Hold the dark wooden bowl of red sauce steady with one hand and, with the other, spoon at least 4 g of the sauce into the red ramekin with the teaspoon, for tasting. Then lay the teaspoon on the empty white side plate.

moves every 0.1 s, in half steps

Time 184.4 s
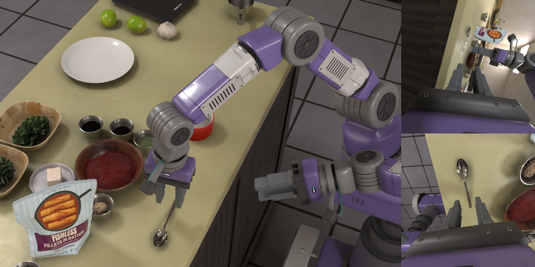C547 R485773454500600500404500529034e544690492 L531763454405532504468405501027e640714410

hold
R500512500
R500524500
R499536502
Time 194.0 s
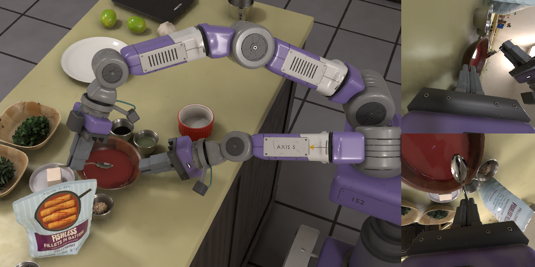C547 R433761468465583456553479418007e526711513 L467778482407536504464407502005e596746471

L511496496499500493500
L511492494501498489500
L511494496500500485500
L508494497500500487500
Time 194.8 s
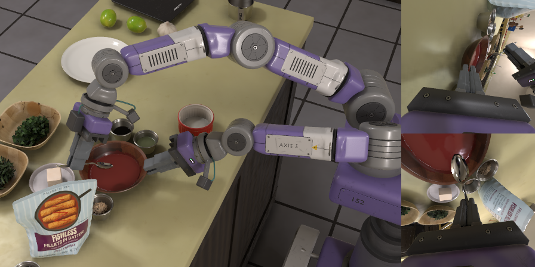C547 R433761468465583457553479418007e526711513 L471776481412548503452412502005e596742469

hold
R505510498
R508520497
R509522495498500499500
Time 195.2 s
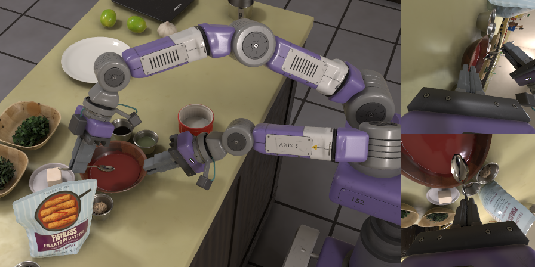C547 R434764467465583456553479418007e526710514 L471776481412548503452412502005e596742469

R510524498
R512538512501500498500
R511548525502500496500
R508534521
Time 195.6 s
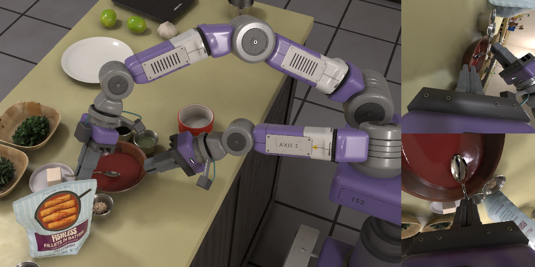C547 R436773470467584457553478418007e526710516 L471776481412548503452412502005e596742469

R506516516502500496500
R512512536509500486500
R521518560517502477500
R518506557530506479500
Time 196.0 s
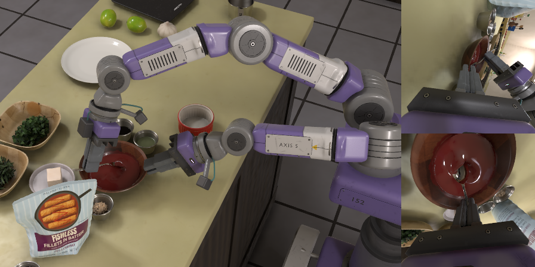C547 R439776480476591465549480415007e526712517 L471776481412548503452412502005e596742469

R514488537538510485500
R513468515543512493500
R512456503540510499500
R507466499524506500500
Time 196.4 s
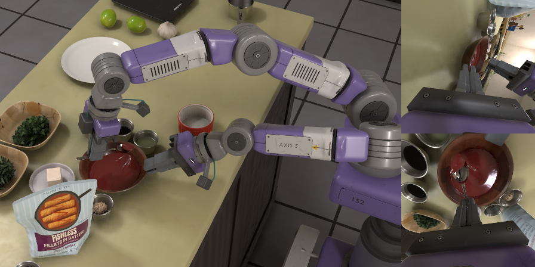C547 R442769483479597494542504410007e526710507 L471777481412548503452412502005e596742469

R501488498509502500500
R499500502
hold
hold
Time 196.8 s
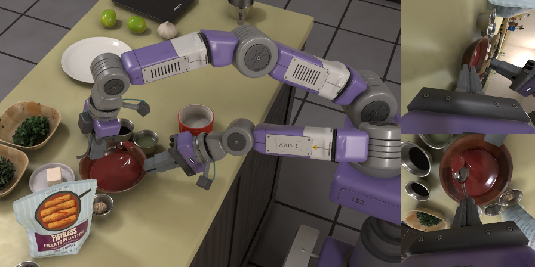C547 R442768483479598496542505409007e526710505 L471776481412548503452412502005e596742469

hold
hold
R514498509499498497500
R531494519497494497500
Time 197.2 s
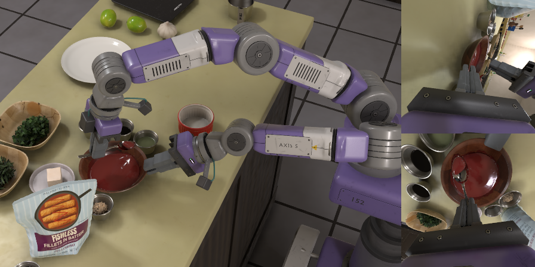C547 R444768484480598495543505410007e527709506 L470776481412548503452412502005e596742469

R555490534496492494500
R576488544494488493500
R592490554495486496500
R598492559496486500500
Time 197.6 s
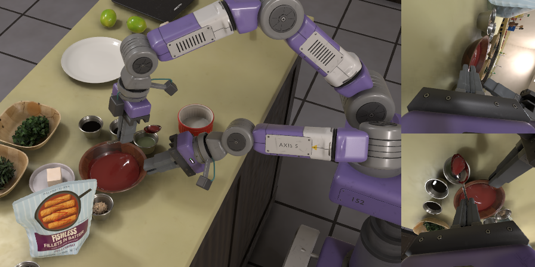C547 R461766495483598490551500414007e539693517 L471777481412548503452412502005e596742469

R599492557492486507500
R592488554488488516500
R573482543482492525500
R556478532477494531500
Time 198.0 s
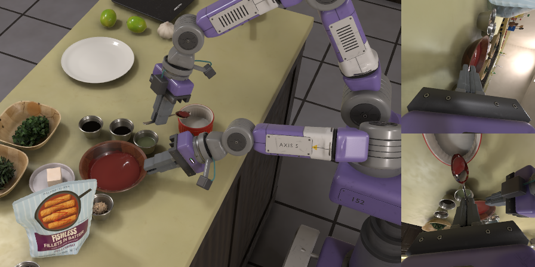C547 R478762506469592477558500418007e562677521 L471777481412548503452412502005e596742469

R539478525474496537500
R527476517473498538500
R520474514473500538500
R518476513472500538500
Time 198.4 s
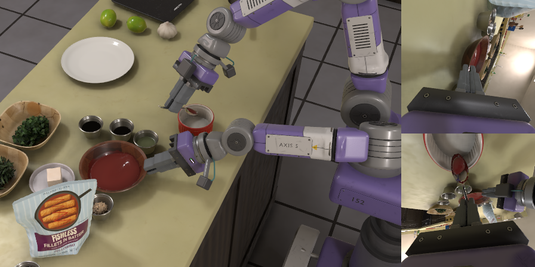C547 R485757510445573460558500419007e576671520 L471777481412548503452412502005e596742469

R520480514471498539500
R522480515471498544500
R528480520466500548500
R535482525462500553500
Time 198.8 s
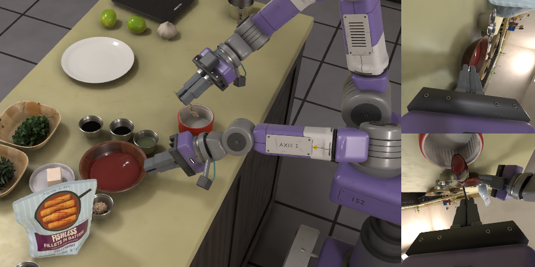C547 R491753514426539446559499419007e577671522 L471776481412548503452412502005e596742469

R531486528466500550500
R525492523474500541500
R516498512485500524500
R506500505
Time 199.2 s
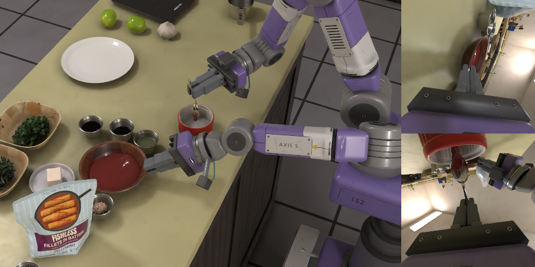C547 R496752518419511442558500419007e563677527 L471776481412548503452412502005e596742469

R503500499499500502500
hold
R493502492506498492500
R482502487514498480500
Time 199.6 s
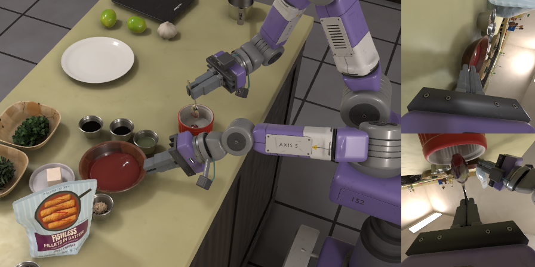C547 R495752517420516442559500419007e564677527 L471776481412548503452412502005e596742469

R473506478523500464500
R466512473534500452500
R467514476537500449500e562480489
R471516482535502452500
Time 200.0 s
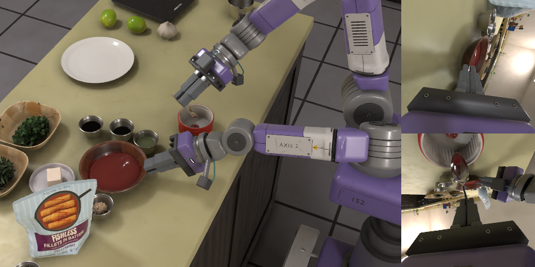C547 R488754511433555450559499420007e578671523 L471776481412548503452412502005e596742469

R472518485531502457500
R470520484529502461500
R470524479526502463500
R471524478523502464500
